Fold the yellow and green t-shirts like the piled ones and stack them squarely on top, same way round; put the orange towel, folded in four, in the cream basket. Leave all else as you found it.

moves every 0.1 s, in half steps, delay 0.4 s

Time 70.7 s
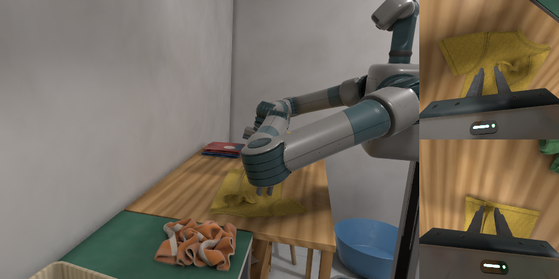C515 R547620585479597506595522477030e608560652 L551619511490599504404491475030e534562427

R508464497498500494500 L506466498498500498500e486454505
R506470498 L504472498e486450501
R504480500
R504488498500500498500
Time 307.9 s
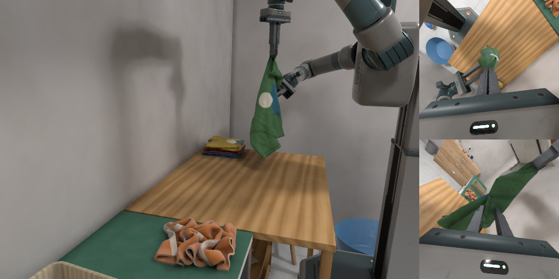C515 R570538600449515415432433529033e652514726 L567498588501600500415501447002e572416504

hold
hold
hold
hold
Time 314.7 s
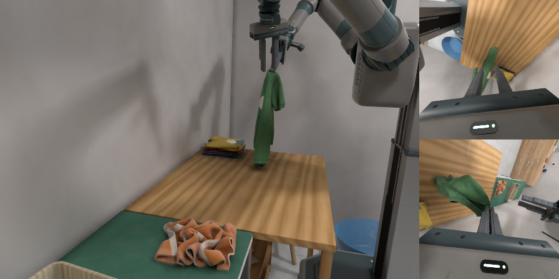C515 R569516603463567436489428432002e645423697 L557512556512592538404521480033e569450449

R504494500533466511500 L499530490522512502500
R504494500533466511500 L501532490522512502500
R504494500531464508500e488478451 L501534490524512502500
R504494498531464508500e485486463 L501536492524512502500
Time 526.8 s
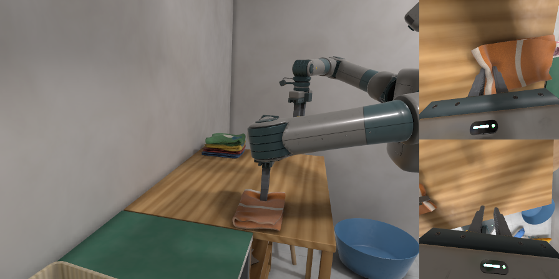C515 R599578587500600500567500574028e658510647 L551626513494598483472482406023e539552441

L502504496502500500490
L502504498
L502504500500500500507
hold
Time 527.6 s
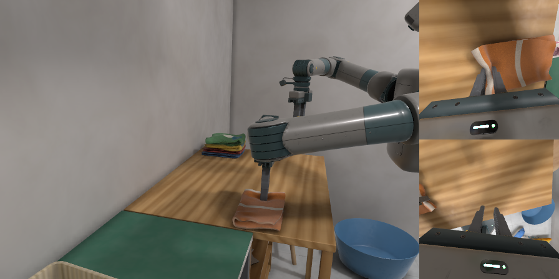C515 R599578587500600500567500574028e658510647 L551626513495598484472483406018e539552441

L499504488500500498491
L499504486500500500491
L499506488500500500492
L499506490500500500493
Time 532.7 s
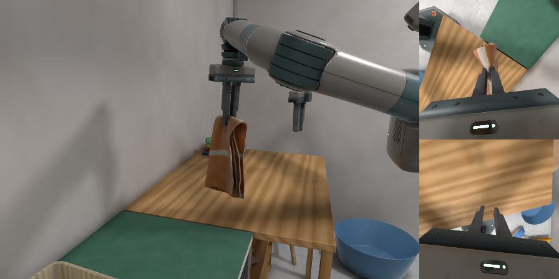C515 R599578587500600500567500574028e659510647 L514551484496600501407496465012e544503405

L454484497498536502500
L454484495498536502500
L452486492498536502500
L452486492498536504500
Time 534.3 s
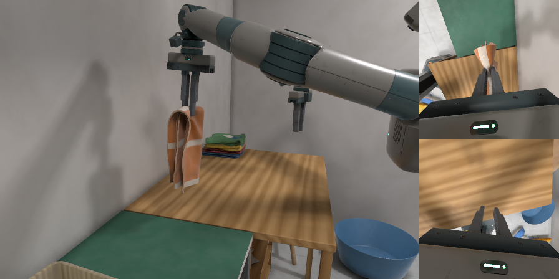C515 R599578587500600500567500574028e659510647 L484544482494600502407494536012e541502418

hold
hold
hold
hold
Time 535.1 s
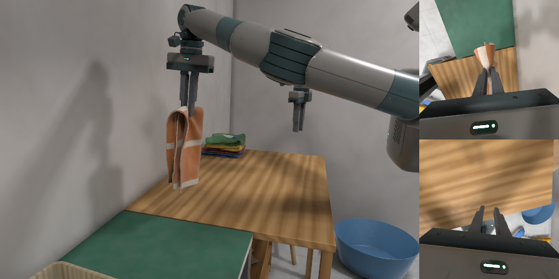C515 R599578587500600500567500574028e659510647 L484544482493600502407493537012e541502418

hold
hold
hold
hold
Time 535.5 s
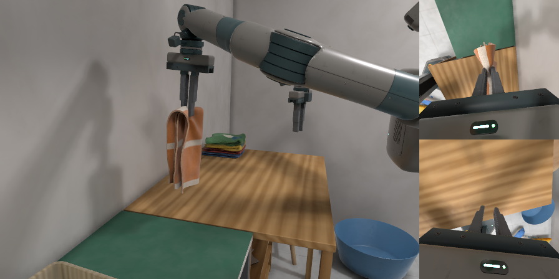C515 R599578587500600500567500574028e659510647 L484544482493600502407493537012e541502418

hold
hold
hold
hold
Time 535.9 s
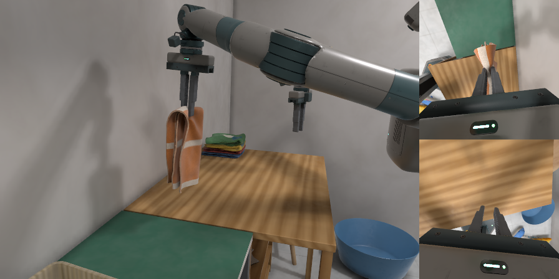C515 R599578587500600500567500574028e659510647 L484544482493600502407493537012e541502418

hold
hold
hold
hold
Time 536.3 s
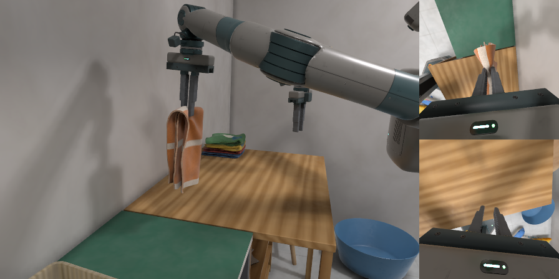C515 R599578587500600500567500574028e659510647 L484544482493600502407493537012e541502418

hold
hold
B500501500
B500505500
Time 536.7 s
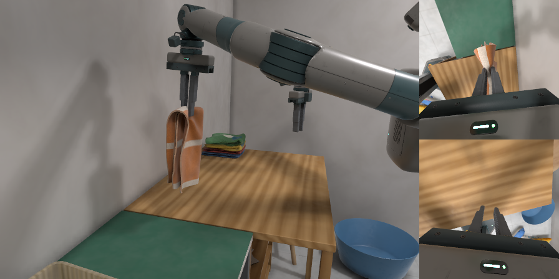C515 R599578587500600500567500574028e659510647 L484544482493600502407493537012e541502418

L502498498 B500513500
B500521500
B499529500
B499537501
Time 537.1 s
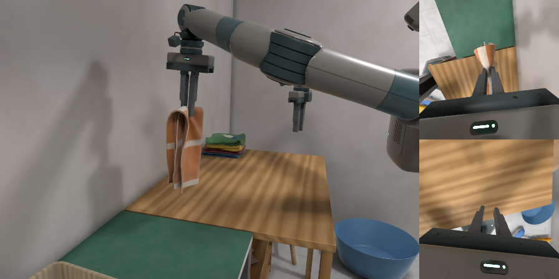C515 R599578587500600500567500574028e659510647 L484544482493600502407493537012e541502418

B499545501
B499551501
B499556501
B499561501
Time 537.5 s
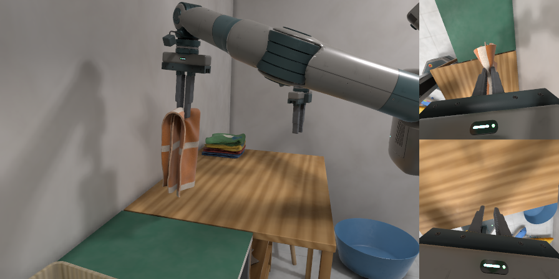C515 R596578578500600500567500574028e656510640 L481545472493600501407493537012e539502410

B499565500
B499569500
B499571501
B499573502
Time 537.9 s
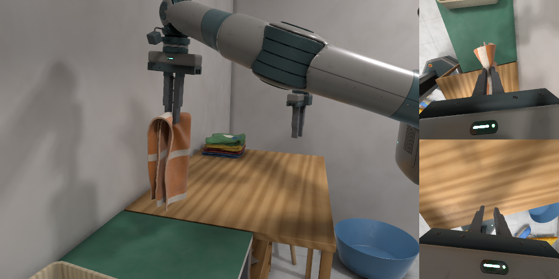C515 R589578556500600500567500574028e649510620 L475544450493600502407493536012e533502390

B498573501
B498573501
B499571501
B499569501
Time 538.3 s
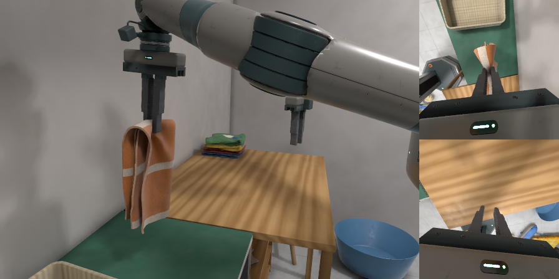C515 R580578528500600500567500574028e641510592 L466544422493600502407493536012e525502362

B499566501
B499561501
B499556501
B499551501
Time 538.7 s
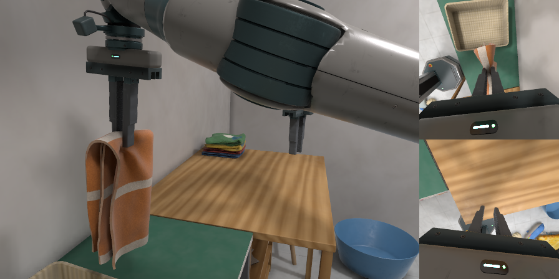C515 R572578498500600500567500574028e632510562 L458544392493600502407493536012e517502332

B499545500
B499537500
B499530501
B500522501
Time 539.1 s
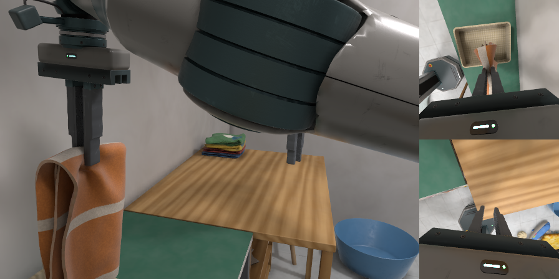C515 R564578473500600500567500575028e624510537 L450545366493600502407493536012e509502306

B500514500
hold
hold
hold
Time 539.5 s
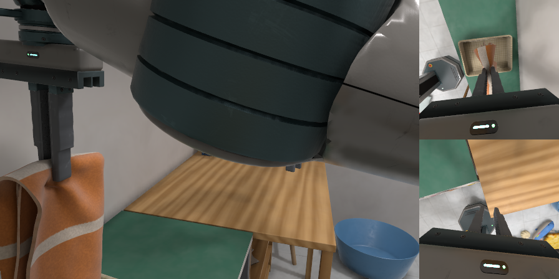C515 R560578458500600500566500575028e619510521 L446545351493600502407493536012e505502290

B500500500
hold
hold
hold
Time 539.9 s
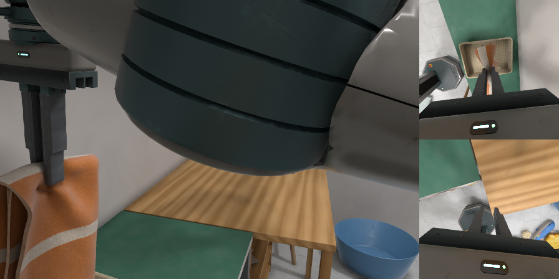C515 R559578457500600500566500575028e618510518 L446545350493600502407493536012e504502287

hold
hold
hold
hold
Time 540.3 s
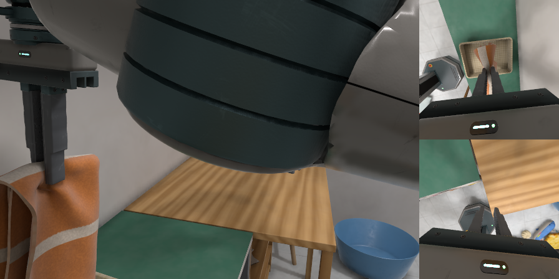C515 R559578457500600500566500575028e618510518 L445545350493600502407493536012e504502287

hold
hold
hold
hold
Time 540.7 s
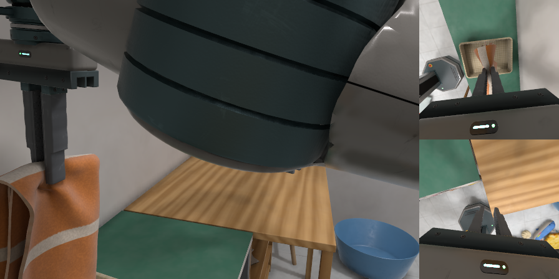C515 R559578457500600500566500575028e618510518 L446544350493600502407493536012e504502287

L494498504
L485500513502502502500
L470502524502504504500
L462506531504504506500
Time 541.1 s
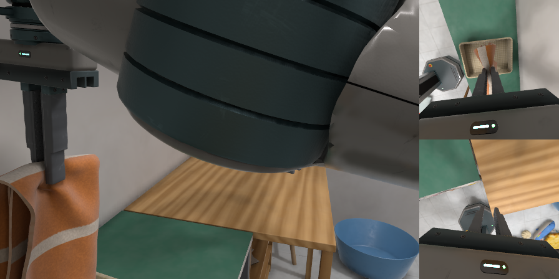C515 R559578457500600500566500575028e618510518 L446544350493600502407493536012e504502287

L455512537503504508500
L453518537503504508500
L451524534503504508500
L454530531503502508500
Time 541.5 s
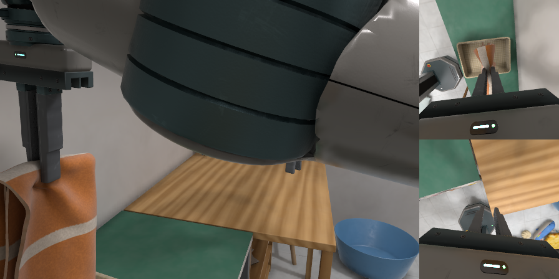C515 R559578457500600500566500575028e618510518 L443545351493600502407493536012e504502289

L456536523503502508500
L460544519503502508500
L467550512503502508500
L473554510
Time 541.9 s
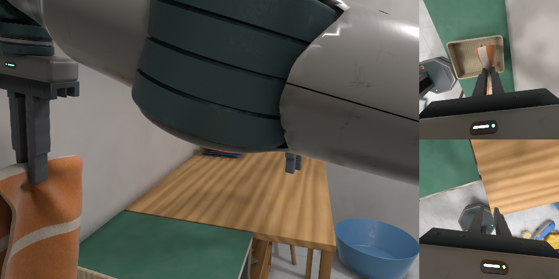C515 R559578457500600500566500575028e618510518 L435548358490599504408489537012e503503298

L482558505502500506500
L488560503502500506500
L494562502
L498562500
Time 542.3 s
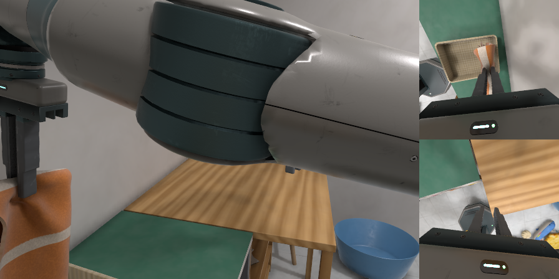C515 R559578457500600500566500575028e618510518 L428556362486599506409485538012e502507304

L500564498504502504500
L500564498
L502564496504500504500
L506562496
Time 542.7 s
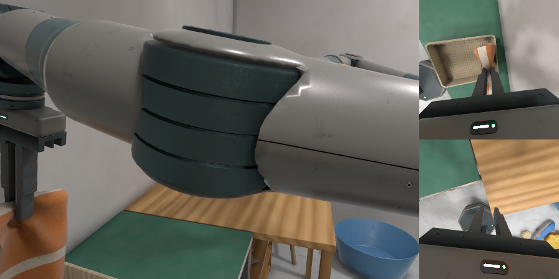C515 R559578457500600500566500575028e618510518 L426566363484599506409483537012e500513303

L515560493502500504500
L521558490
L527558488
L531556486
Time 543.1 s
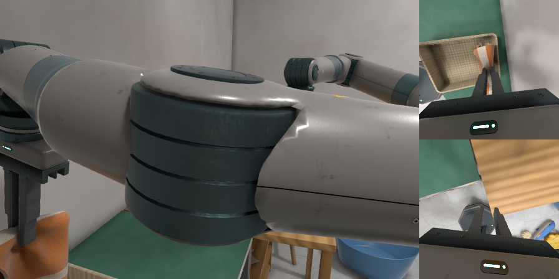C515 R559578457500600500566500575028e618510518 L426576363482598507409481537012e500518299

L533552484
L537550483500500498500
L542548481
L546546481500500496500
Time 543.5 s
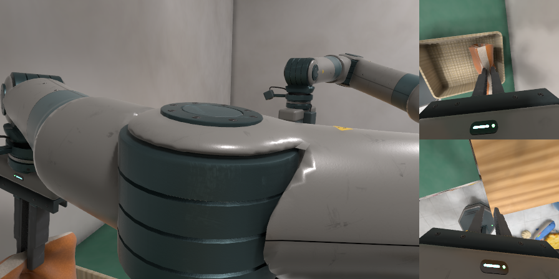C515 R559578457500600500566500575028e618510518 L428586361481598507409479537012e499524294

L546546479498500496500
L546544479498502496500
L546546479498502494500
L546546481498502494500
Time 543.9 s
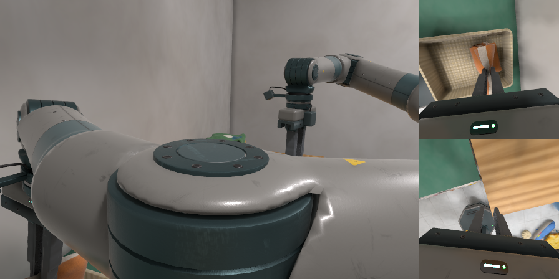C515 R559578457500600500566500575028e618510518 L434594359482598507409480537012e500528287

L546546479498500494500
L548544480498500494500
L550544480497500492500
L550544480497500490500
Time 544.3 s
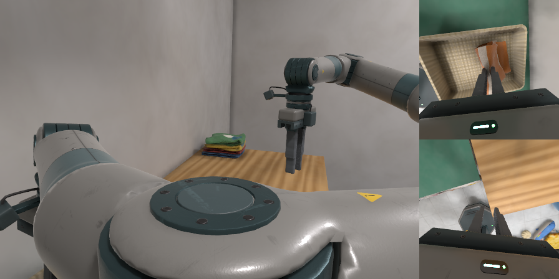C515 R559578457500600500566500575028e618510518 L441602356484599506409483538012e500532282

L550542480495500488500
L552540478495502488500
L546534479495502488500
L537526483495502488500
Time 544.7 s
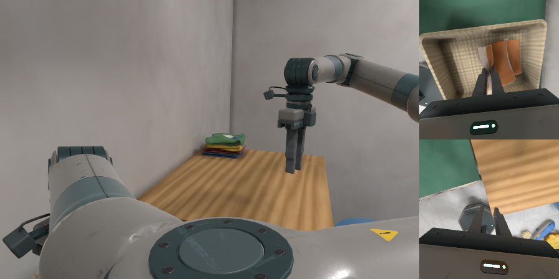C515 R559578457500600500566500575028e618510518 L449610353488599505408487537012e501536277

L523514490
hold
hold
hold
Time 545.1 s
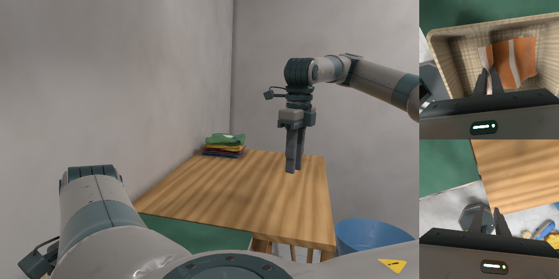C515 R559578457500600500566500575028e618510518 L455615350493600503408493538012e502539274

L508502495498500498500
L513506491498498494500
L521512488497498492500
L527514484495498488500
L533516482493500485500
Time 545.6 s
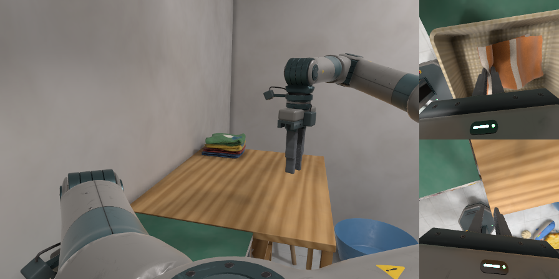C515 R559578457500600500566500575028e618510518 L458617349497600501408496538012e502540274

L535514483493500483500
L533512486495500484500
L527508488495500486500
hold
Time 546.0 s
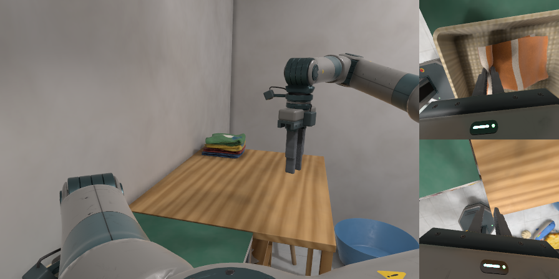C515 R559578457500600500566500575028e618510518 L460619348500600500407500537012e503541274

hold
hold
hold
hold
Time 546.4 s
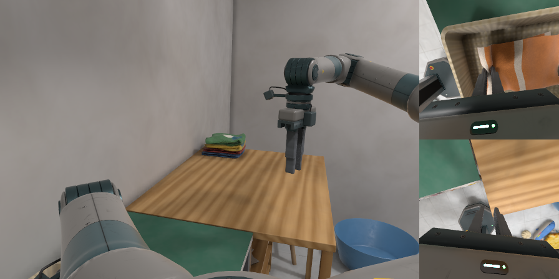C515 R559578457500600500566500575028e618510518 L465621346508600497408509537012e503542274

hold
L512494495500500500522e500492496
L521490490500502502500
L525482488
L525478488
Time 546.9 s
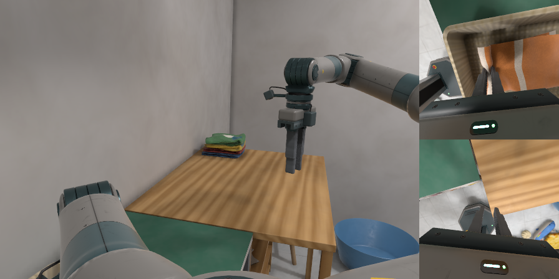C515 R559578457500600500566500575028e618510518 L466622345510599496408511537012e503542275

L523474490
L519472491
L512468495
L508466497
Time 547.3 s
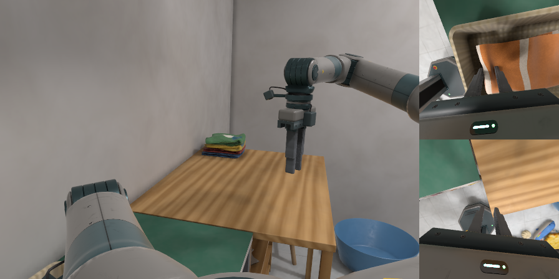C515 R559578457500600500566500575028e618510518 L469620344509600496408510538034e503541272

L506464498500500502500
L504466498502500502500
L504476498
L502486496
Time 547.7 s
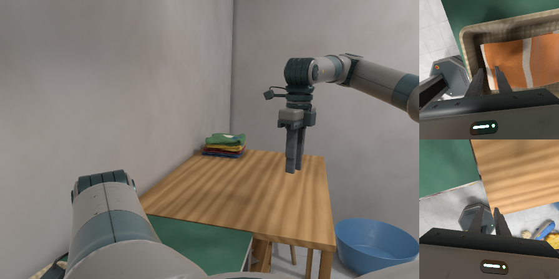C515 R559578457500600500566500575028e618510518 L472616343509600496408510538034e504539270

hold
hold
hold
L498482502500500502500
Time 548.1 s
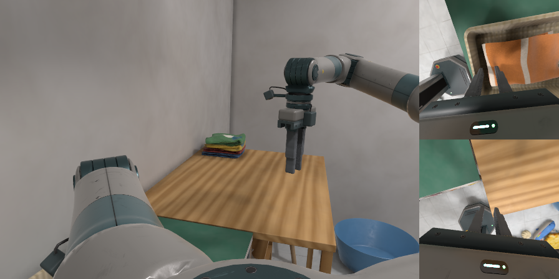C515 R559578457500600500566500575028e618510518 L472611343508600497408509538034e504536268

L494464504
L490438505502500506500
L487418507504500506500
L488406505503500508500
L490400503504500506500
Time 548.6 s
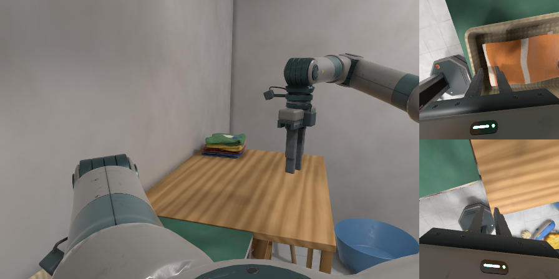C515 R559578457500600500566500575028e618510518 L472611343508600497408509538034e504536268

L490400501502500506500
L492398497502502506500
L492398493502506504500e504444502
L495400490502508504500
